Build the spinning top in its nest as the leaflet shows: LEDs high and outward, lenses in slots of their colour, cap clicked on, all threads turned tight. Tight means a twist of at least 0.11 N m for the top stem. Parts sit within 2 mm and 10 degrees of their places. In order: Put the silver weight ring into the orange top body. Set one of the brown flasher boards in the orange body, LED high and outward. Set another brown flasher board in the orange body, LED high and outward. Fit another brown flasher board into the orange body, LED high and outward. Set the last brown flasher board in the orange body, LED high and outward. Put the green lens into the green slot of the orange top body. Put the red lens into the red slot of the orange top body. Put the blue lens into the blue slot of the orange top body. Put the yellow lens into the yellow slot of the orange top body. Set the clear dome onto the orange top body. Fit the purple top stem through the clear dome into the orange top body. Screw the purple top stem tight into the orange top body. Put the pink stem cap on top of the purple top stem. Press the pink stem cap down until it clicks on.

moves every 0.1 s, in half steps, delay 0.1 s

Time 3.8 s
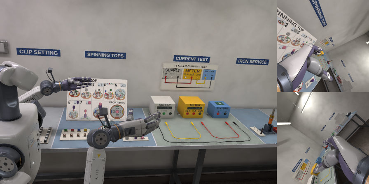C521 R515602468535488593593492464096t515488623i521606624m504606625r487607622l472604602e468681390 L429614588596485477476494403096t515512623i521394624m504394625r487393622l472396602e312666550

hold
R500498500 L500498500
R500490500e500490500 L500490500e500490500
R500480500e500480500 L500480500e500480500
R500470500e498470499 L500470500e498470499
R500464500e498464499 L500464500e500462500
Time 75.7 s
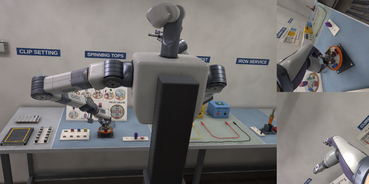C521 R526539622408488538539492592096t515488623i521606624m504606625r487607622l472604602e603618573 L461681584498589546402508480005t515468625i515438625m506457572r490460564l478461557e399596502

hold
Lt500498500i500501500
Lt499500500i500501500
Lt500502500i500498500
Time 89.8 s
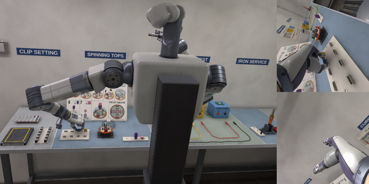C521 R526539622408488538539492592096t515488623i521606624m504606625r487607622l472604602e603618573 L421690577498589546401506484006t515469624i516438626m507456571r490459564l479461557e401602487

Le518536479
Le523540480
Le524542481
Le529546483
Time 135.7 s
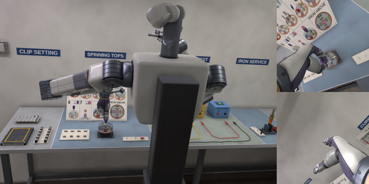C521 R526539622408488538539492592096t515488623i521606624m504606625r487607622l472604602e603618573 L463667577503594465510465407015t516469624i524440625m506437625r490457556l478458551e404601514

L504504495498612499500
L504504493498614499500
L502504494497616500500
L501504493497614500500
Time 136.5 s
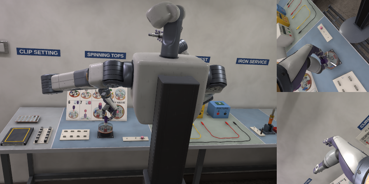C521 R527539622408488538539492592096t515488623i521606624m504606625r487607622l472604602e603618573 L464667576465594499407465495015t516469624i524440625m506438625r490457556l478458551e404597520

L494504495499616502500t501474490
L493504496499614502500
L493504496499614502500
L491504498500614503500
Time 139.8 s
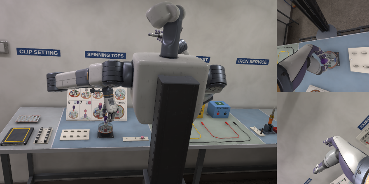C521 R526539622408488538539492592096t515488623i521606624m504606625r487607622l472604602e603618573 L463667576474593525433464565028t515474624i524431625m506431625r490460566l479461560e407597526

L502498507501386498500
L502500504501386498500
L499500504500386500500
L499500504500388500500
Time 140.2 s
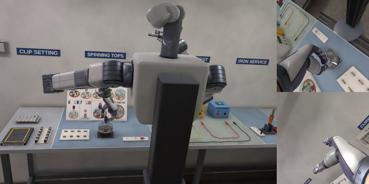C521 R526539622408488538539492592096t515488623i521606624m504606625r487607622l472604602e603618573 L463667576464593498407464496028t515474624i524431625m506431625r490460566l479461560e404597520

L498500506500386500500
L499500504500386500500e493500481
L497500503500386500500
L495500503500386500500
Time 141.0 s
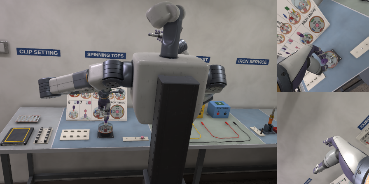C521 R526539622408488538539492592096t515488623i521606624m504606625r487607622l472604602e603618573 L463666576504593464510464407028t515474624i524431625m506431625r490460566l479461560e403600513

L497500497500386500500
L497502497500384500500
L497502495499386502500
L497500495499386502500e527536518
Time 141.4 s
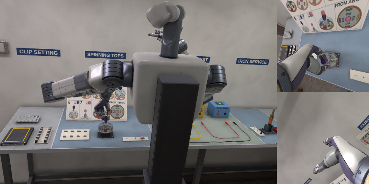C521 R526539622408488538539492592096t515488623i521606624m504606625r487607622l472604602e603618573 L463666576529593478574464443028t515474624i524431625m506431625r490460566l479461560e407606515

L500500494500390500500
L500500497500410500500
L500502497500434500500
L500500497500466500500
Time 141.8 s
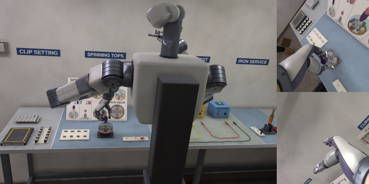C521 R526539622408488538539492592096t515488623i521606624m504606625r487607622l472604602e603618573 L463666576536593504593464509028t515474624i524431625m506431625r490460566l479461560e412614518

hold
L500500500
hold
Lt500496500i500504500m500504500
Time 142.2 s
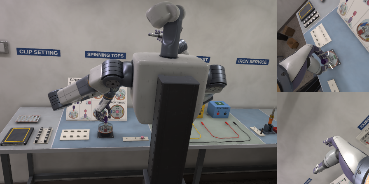C521 R526539622408488538539492592096t515488623i521606624m504606625r487607622l472604602e603618573 L463667576535593509591464522028t515474624i524431625m506431625r490460566l479461560e413615518

hold
Lt500496500i500504500m500504500
Lt500496500i500504500m500504500
Li500504500m500504500
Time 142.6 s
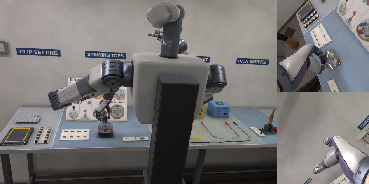C521 R526539622408488538539492592096t515488623i521606624m504606625r487607622l472604602e603618573 L463667576535593509591464522020t515470624i524436625m506436625r490460566l479461560e413615518

Lt500501500i500505500m500499500
Lt500495498i499502499m500502499
Lt501483495i499506498m500507497r500500498l500499498
Lt502479493i498508497m499509496r500500497l501500497
Lt502482494r500500497l501500497
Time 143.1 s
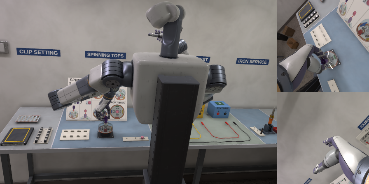C521 R526539622408488538539492592096t515488623i521606624m504606625r487607622l472604602e603618573 L463667576535593509591464522017t515469624i524438625m506437625r490460565l479461559e413615518

L502500501500502500500t501482494i499509497m500510496r500500497l501500497
L502502501500520500500r500500497
L500502503500544500500r500500497l500500498
L502504504498576499500t501479493i498509497m499512496r500500497l500500498e477468496
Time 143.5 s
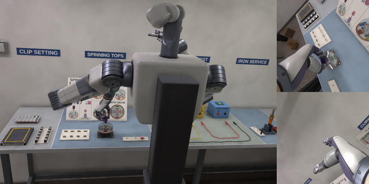C521 R526539622408488538539492592096t515488623i521606624m504606625r487607622l472604602e603618573 L463667576535594507592465518015t516468624i524439625m506436625r490460561l479461555e413615518

L502504507498600499500t502477491i498510496m499513495l500500498
L503504505500612497500t502474490i498512496m499514495r500499498l500499498
L505504504500614497500i498511496
L506504502501614498500r499499498l500499499
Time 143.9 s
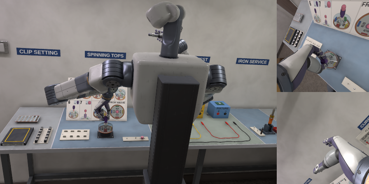C521 R526539622408488538539492592096t515488623i521606624m504606625r487607622l472604602e603618573 L463667577532593484584465460014t516468624i524440624m506437625r491460558l479460553e408608517

L506504502500616500500t502474489r499499499l500499499e480464490
L506504500498616499500
L506504500498614499500r500498499l500499499
L507504498498614499500
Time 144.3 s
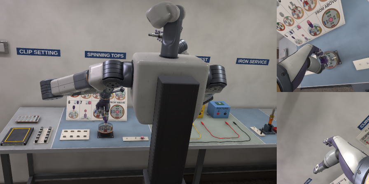C521 R527539622408488538539492592096t515488623i521606624m504606625r487607622l472604602e603618573 L463667577510594466529465411014t516468624i523440625m506437625r490459557l478459551e404601515

L505504497498616499500
L504504495497614497500
L502504494497612497500
L502504494497614500500
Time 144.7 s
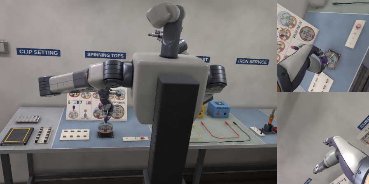C521 R526539622408488538539492592096t515488623i521606624m504606625r487607622l472604602e603618573 L463667577482594470455465418014t516468624i523440625m506437625r490457556l478458551e403598515

L501504493497614500500
L499504492497616500500e509492529
L497504492497616500500t500475490m500513494
L497504492499616502500
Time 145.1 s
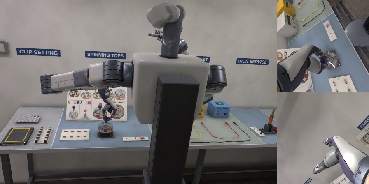C521 R527539622408488538539492592096t515488623i521606624m504606625r487607622l472604602e603618573 L464667576466594492410465476014t516467624i523440625m506437625r490457556l478458551e404596519

L495504493499616502500
L494504495497614503500
L493504496497616503500
L493504496500616503500e515494532
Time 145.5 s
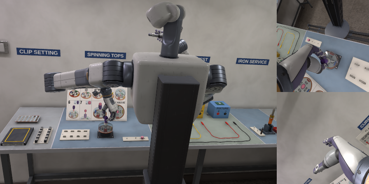C521 R526539622408488538539492592096t515488623i521606624m504606625r487607622l472604602e603618573 L463667576470593520421464549014t516468624i523440625m506437625r490457556l478458551e406596524

L493504499500614503500e512492529
L492504501500614503500
L493504502500614503500
L493504505500614503500
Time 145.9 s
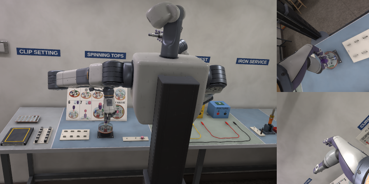C521 R526539622408488538539492592096t515488623i521606624m504606625r487607622l472604602e603618573 L463667576498593536491464593014t516468624i523440624m506437624r490457556l478458551e408595530

L495504506500610503500
L496504505502592501500
L499504504502566501500
L500504503502536501500e499490504
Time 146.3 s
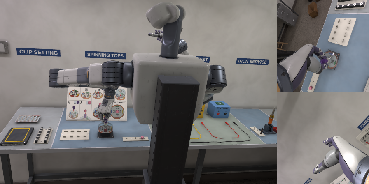C521 R526539622408488538539492592096t515488623i521606624m504606625r487607622l472604602e603618573 L463667576519593530549464580014t516468624i523440624m506437624r490457556l478458551e409593531

hold
Lt499474490i499509497
L502504501501500498500
hold
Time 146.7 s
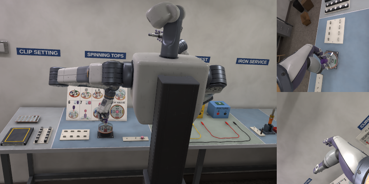C521 R526539622408488538539492592096t515488623i521606624m504606625r487607622l472604602e603618573 L463667576523594527562465571014t516468624i523440625m506437624r490457556l478458551e409592532

hold
Lt500480493i499506498m500511496
Lt500493498i500502499m500504499
Lt500501500i500499500m500499500
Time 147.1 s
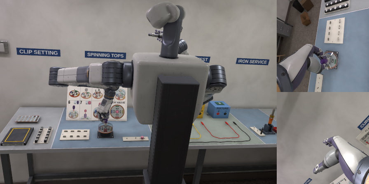C521 R526539622408488538539492592096t515488623i521606624m504606625r487607622l472604602e603618573 L463667576523594526562465570014t514468624i524440624m506437624r490457556l478458551e409592532

Lt500503500i500497500m500497500
Lt500504500i500495500m500495500
hold
Lm500499500
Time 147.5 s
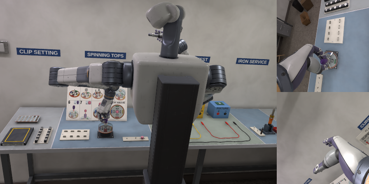C521 R526539622408488538539492592096t515488623i521606624m504606625r487607622l472604602e603618573 L463668576524593527561464570021t514471624i524437624m506434624r490457556l478458551e409592532

Lt501502500i500498500r500501502l500501504
L500498500500496500500i499498501m500500501r500502506l500501503
L501496498500478500500r500502506l501502506
L501496498500456500500i500499500r500500502l500501503
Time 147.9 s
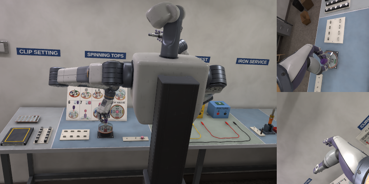C521 R526539622408488538539492592096t515488623i521606624m504606625r487607622l472604602e603618573 L463667576523593528560464572026t515474624i524433625m506432625r490459560l478459554e409592532

L504498498500424500500i500499500r500500502l500500503
L504500498500400500500r500500502l500500502
L506500500500388500500
L506500500500386500500r500500502
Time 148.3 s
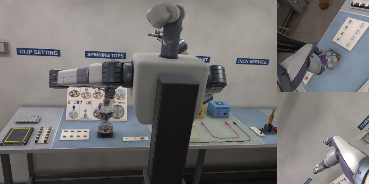C521 R526539622408488538539492592096t515488623i521606624m504606625r487607622l472604602e603618573 L463667576504593536511464593027t515474624i524432625m506432625r490459563l478460558e409594531

L506500500500386500500r500500502l501500501e492504482
L504500501500388500500
L503498503500386500500
L503500503501386498500
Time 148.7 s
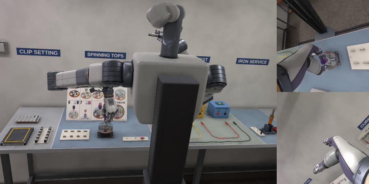C521 R526539622408488538539492592096t515488623i521606624m504606625r487607622l472604602e603618573 L463667576477593527441464572027t515474624i524432625m506432625r490459565l479460559e408596528

L503500505501386498500
L502500507500386500500
L500500506500386500500e486492474
L499500504500386500500
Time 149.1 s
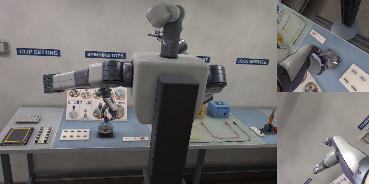C521 R526539622408488538539492592096t515488623i521606624m504606625r487607622l472604602e603618573 L463667576464593502407464505027t515474624i524432625m506432625r490459565l479460559e405597522

L499500504500386500500
L499500504500386500500
L499500504500386500500
L496500505500384500500
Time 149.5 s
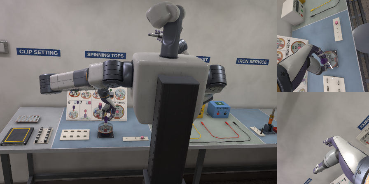C521 R526539622408488538539492592096t515488623i521606624m504606625r487607622l472604602e603618573 L463667576474593475432464436027t515474624i524432625m506432625r490459565l479460559e403596517

L495500503500386500500
L496500502502386501500
L496500502502384501500
L496500499500384500500e509520505
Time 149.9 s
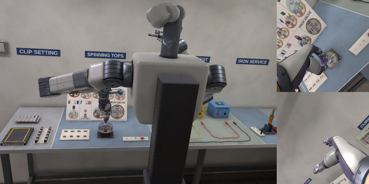C521 R526539622408488538539492592096t515488623i521606624m504606625r487607622l472604602e603618573 L463667576499593464499464407027t515474624i524432625m506432625r490459566l479460559e403599514

L494500498500386500500
L496500499500386500500
L497500497500384500500
L497502495500384500500
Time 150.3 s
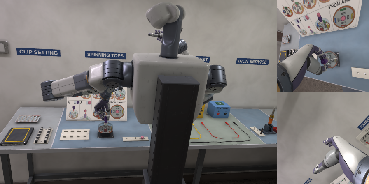C521 R526539622408488538539492592096t515488623i521606624m504606625r487607622l472604602e603618573 L463667576526593475567464435027t515474624i524432625m506432625r490459566l479460559e405604515

L497502495500386500500e525534517
L500500494500390500500
L501500496499410502500
L500500497499436502500
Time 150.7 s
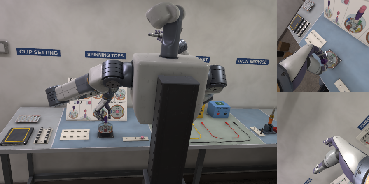C521 R526539622408488538539492592096t515488623i521606624m504606625r487607622l472604602e603618573 L463667576536593502593464503027t515474624i524432625m506432625r490459566l479460559e410611518

L498500499500466500500
L500500500
hold
hold
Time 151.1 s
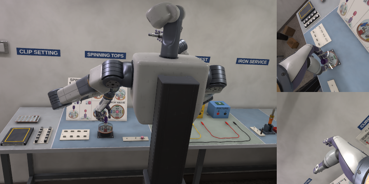C521 R526539622408488538539492592096t515488623i521606624m504606625r487607622l472604602e603618573 L463667576535593509591464523027t515474624i524432625m506432625r490459566l479460559e413615518

Lt500496500i500505500m500505500
hold
Lt500496500i500505500m500506500
Lt500496500i500505500m500500499
Lt500499500i500505500
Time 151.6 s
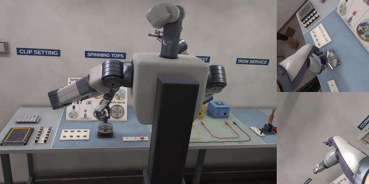C521 R526539622408488538539492592096t515488623i521606624m504606625r487607622l472604602e603618573 L463667576535593509591464523019t515471624i524437625m506436626r490459566l479460559e413615519

Lt499500500i500501500m500502500
Lt501490497i499505498m500507498r500500499l500500499
Lt502481494i498508497m499511497r500500497l500500497
L500500500500504500500t502483494m499509496
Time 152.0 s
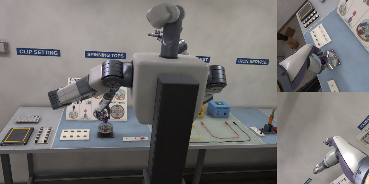C521 R526539622408488538539492592096t515488623i521606624m504606625r487607622l472604602e603618573 L463667576535593509591464523017t515470624i524439625m507437625r490459565l479460559e413615519

L502502501500520500500t502482494i499508497m499511496r500500497l501500498
L502502501500544500500m500511495r500500497l501499498
L502502504498576499500t501482494i499509497m500511495l501499498
L503504505500600497500t500479493i498510497m500512495r500500497l500500498e474462490
